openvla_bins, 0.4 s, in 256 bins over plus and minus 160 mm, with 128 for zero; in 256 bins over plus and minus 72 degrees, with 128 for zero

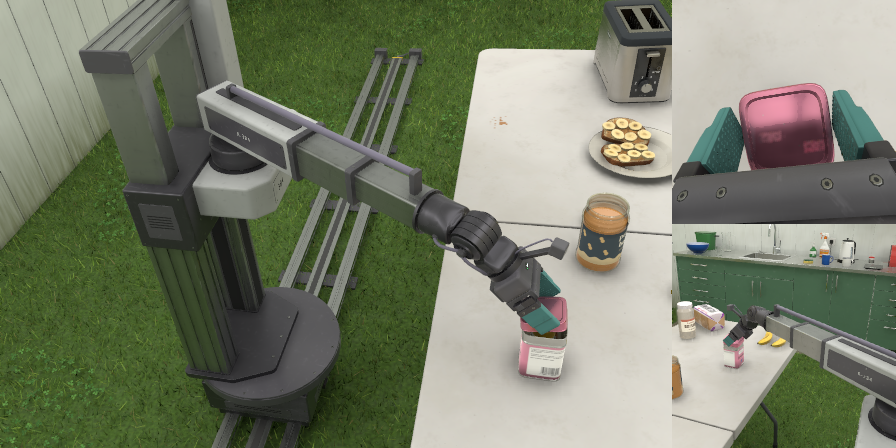R 364 144 1162, 71 68 19, -28 52 -81, 81. Camera 1764, -10 -77 -63

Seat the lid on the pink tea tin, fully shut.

133 134 124 131 126 130 192
